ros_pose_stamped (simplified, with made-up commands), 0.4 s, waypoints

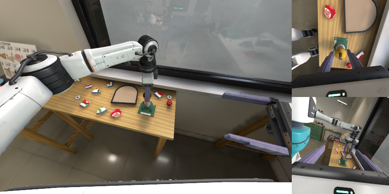R 299 -263 1065, 34 94 -7, 93 -33 19, 128. L 511 -19 925, -1 -1 -100, 100 -2 -1, 56. Base. Camera 148 -2 1327, 66 -2 -75, -2 -100 0
right_pose: {position: {x: 0.2991, y: -0.2634, z: 1.0646}, orientation: {x: -0.557, y: -0.473, z: -0.594, w: 0.335}}
right_gripper: {position: 0.1280}
left_pose: {position: {x: 0.5114, y: -0.0186, z: 0.9248}, orientation: {x: 0.713, y: 0.701, z: -0.004, w: 0.000}}
left_gripper: {position: 0.0565}
base: {forward: 0.0000, left: 0.0000, turn_left: 0.000}

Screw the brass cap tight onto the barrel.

right_pose: {position: {x: 0.2992, y: -0.2635, z: 1.0646}, orientation: {x: -0.557, y: -0.473, z: -0.594, w: 0.335}}
left_pose: {position: {x: 0.5105, y: -0.0178, z: 0.9250}, orientation: {x: 0.625, y: 0.781, z: -0.003, w: 0.001}}
left_gripper: {position: 0.0165}
base: {forward: 0.0001, left: 0.0000, turn_left: 0.000}
